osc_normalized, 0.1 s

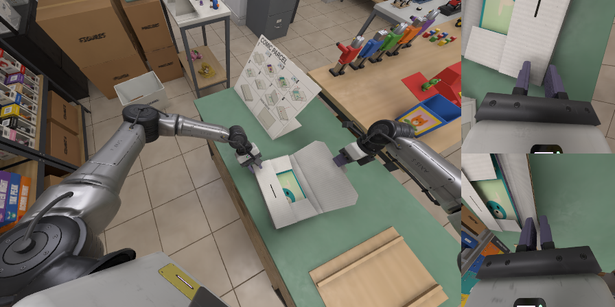R 624 -208 986, -18 14 -97, 76 -61 -23, 10. L 475 63 887, -11 -64 -76, -80 51 -31, 28. Base. Camera 213 32 1528, 37 22 -90, 52 -86 0

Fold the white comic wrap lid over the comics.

[-0.035, 0.024, 0.036, -0.023, -0.031, -0.007, 1.00, 0.000, 0.000, 0.000, 0.000, 0.000, 0.000, 0.41, 0.000, 0.000, 0.000]
